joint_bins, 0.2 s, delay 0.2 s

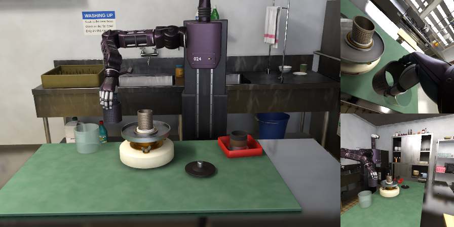R joints 53 90 -68 115 62 -45 36, 437 -376 213, 0 0 -100, 100 1 0, 75, tips 13 -4 104, 18 83 105, 3 84 105, -10 81 102, -23 78 91. Torso joints 750. Base. Camera 1669 64 601, -94 -14 -32, -14 99 -2

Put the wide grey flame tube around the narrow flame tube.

140 113 141 130 135 102 124 193 128 128 128 128 128 128 128 128 128 128 128 128 128 128 128 128 128 128 128
